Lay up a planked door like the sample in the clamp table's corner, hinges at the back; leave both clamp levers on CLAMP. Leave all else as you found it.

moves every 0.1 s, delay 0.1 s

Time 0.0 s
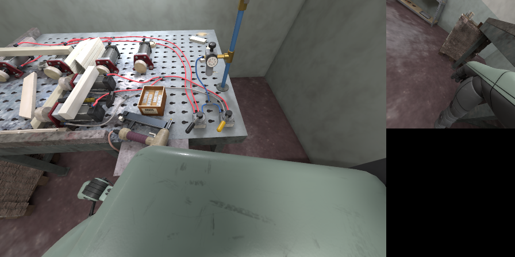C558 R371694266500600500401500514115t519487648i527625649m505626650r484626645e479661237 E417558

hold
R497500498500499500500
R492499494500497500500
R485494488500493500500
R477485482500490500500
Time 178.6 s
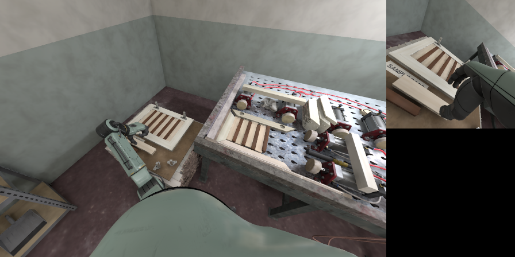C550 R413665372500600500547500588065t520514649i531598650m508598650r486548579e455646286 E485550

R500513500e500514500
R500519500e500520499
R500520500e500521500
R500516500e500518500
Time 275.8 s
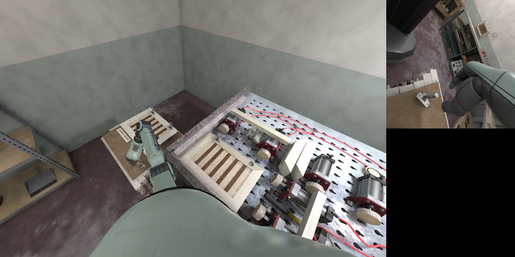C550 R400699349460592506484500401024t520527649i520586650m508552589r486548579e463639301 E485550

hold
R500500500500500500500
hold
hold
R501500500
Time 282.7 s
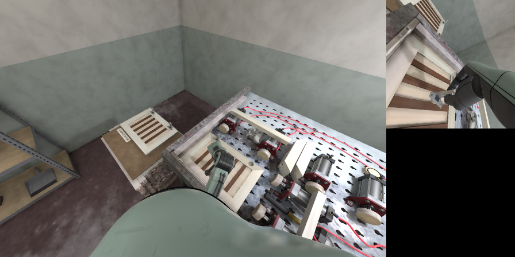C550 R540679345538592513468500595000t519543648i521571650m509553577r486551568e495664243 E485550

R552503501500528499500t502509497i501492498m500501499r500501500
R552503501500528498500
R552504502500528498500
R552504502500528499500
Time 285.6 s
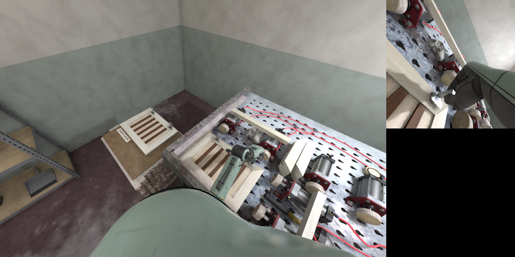C550 R598689343539590482569484571000t520544648i521571650m509554576r486552568e508661262 E485550

R498500498499500501500
R500500500498500502500
R502501502496500504500
R504501504495500505500
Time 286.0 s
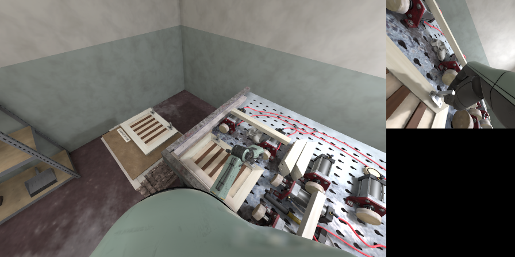C550 R597689343537591480569487571000t520543648i521571650m509554576r486552568e510661263 E485550

R504502504495500505500
R503502503495500505500
R502502502496500504500
R502503502498500502500
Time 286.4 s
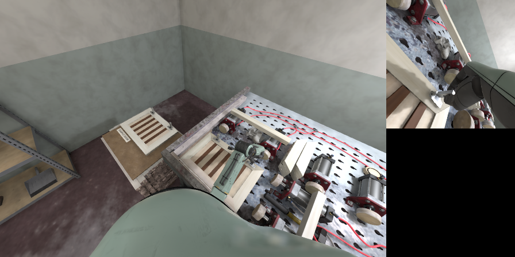C550 R598690344530592473570498572000t520543648i521571650m509554576r486552568e514659269 E485550

R501504501499500501500
R500504501
R500503500
hold
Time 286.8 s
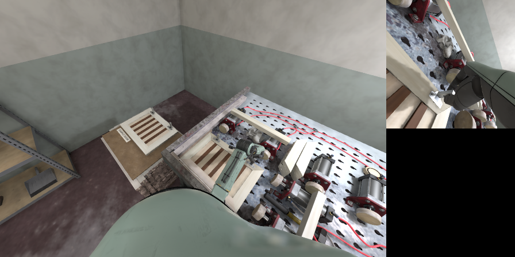C550 R599692345529592472570500572000t520543648i521571650m509554576r486552568e514658269 E485550

hold
hold
R500501500500499500500t501507498i501493498
R500501500500498500500t500503499i500497499
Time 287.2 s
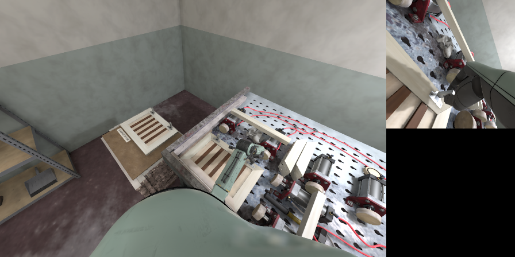C550 R599692345529592472570500572000t520543648i521571650m509554576r486552568e514658269 E485550

R500501500500500500500t500499500i500501500
R500501500500502500500
R499498501t500499500i500501500
R498493502i500501500
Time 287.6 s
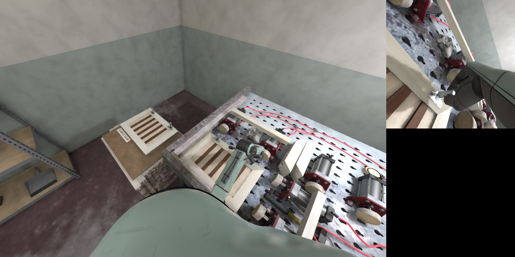C550 R599692345529592472570500571003t520542648i521572650m509554576r486552568e514658269 E485550

R496486504t500498500i499503500
R494481506t500493500i499506500m500500502r500499503
R495484505t500490500i499509500m500498508r500498507
R497490503t500488500i499510500m500499505r500497508
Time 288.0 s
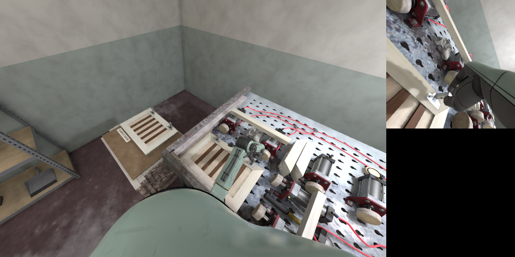C550 R597686347529591472570500571009t520537648i521577650m509554577r486551570e515658271 E485550

R499495502m499499507r500498507
Rm499501505r500499505
hold
Rm500500503
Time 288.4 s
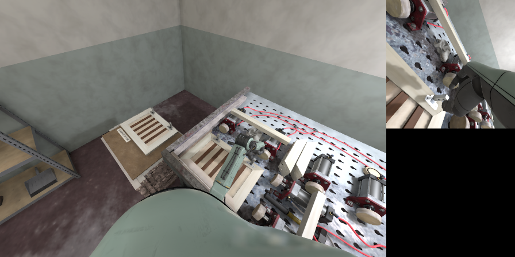C550 R596684347529591472570500571023t520527648i520586650m508553586r486548578e515657272 E485550

R500499500m500500502
R500493499m500500502r500500501
R503485497500501500500t500498500i500501500m500500502
R514481486501507502500t500495500i500505500
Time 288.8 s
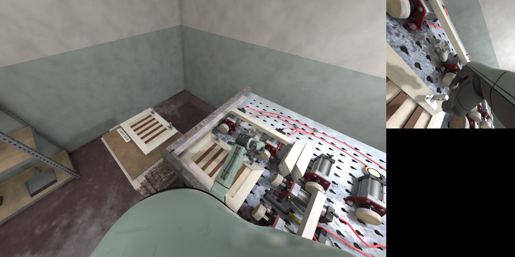C550 R596682347529591472570500571024t520527648i520586650m508553588r486548580e516657273 E485550

R526480473503513503500t500492500i500508500
R536485463505517503500t500490500i499510500
R542489457505520504500t500489500i499510500
R544492455505521504500t500489500i500511500
